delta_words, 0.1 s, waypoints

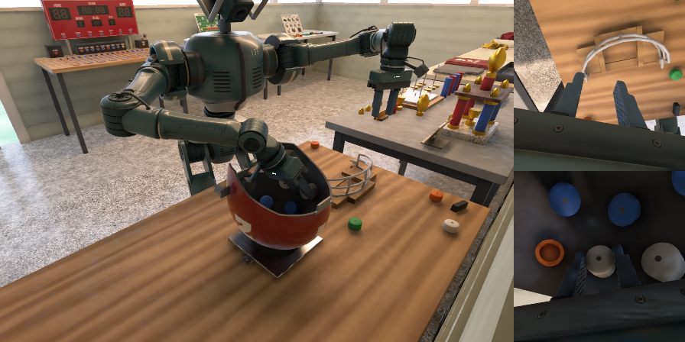R 119 423 605, 61 79 9, -52 31 79, 33. L 374 292 836, 0 100 -1, -94 -1 -33, 40. Base. Camera 556, 0 51 86, 100 0 0

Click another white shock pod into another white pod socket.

R right 10 away 6 tipnear 1 close 33 L right 0 B500500499
